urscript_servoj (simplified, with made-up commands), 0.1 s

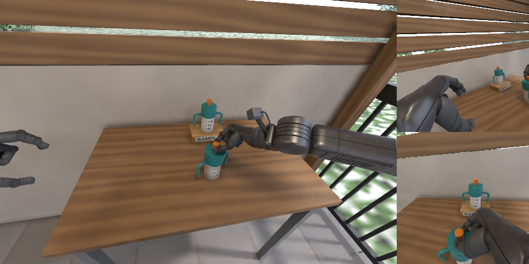R joints 121 78 -112 129 63 -40 94, 482 -213 141, 18 63 -76, 97 -25 1, 6, tips 19 32 124, 16 61 125, 7 45 62, -10 43 56, -22 41 51. L joints 67 88 -53 122 122 -23 -1, 470 236 215, 25 -67 -70, -82 25 -52, 60, tips 15 -10 124, 24 -84 125, 7 -84 125, -10 -40 66, -21 -39 59. Torso joints 193. Camera 153 -27 489, 74 -26 -62, -30 -95 5
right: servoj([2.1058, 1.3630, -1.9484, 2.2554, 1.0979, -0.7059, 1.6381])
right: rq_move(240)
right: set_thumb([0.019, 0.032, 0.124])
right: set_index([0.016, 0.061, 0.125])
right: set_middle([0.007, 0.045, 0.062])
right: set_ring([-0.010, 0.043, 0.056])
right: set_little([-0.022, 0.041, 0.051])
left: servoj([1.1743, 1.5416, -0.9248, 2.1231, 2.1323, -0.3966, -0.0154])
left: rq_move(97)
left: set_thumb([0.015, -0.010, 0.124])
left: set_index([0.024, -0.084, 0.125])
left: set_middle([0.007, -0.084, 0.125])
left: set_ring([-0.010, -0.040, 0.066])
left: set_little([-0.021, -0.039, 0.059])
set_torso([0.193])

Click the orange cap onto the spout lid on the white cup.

right: rq_move(235)
right: set_thumb([0.019, 0.031, 0.124])
right: set_index([0.017, 0.062, 0.125])
right: set_ring([-0.010, 0.042, 0.056])
right: set_little([-0.021, 0.041, 0.051])
left: rq_move(98)
left: set_thumb([0.015, -0.009, 0.124])
left: set_middle([0.006, -0.085, 0.125])
left: set_little([-0.021, -0.040, 0.059])
